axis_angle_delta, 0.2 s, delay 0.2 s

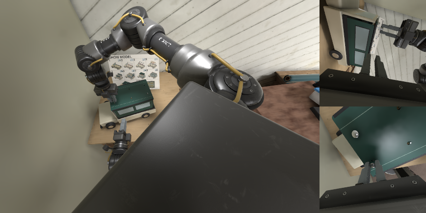R 569 -191 235, 0 0 -100, -74 -67 1, 15. L 413 -135 217, 67 -74 -7, 6 -3 100, 13. Base. Head -52 57. Camera 93 -55 788, 33 -42 -84, -79 -62 0

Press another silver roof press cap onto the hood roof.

right position: 0.0 0.0 -2.3; rotation: 0.21 0.78 0.59 0.4; gripper: 0.0
left position: 0.0 0.0 0.0
base: 0.0 0.0 0.0
head: 0.1 0.0
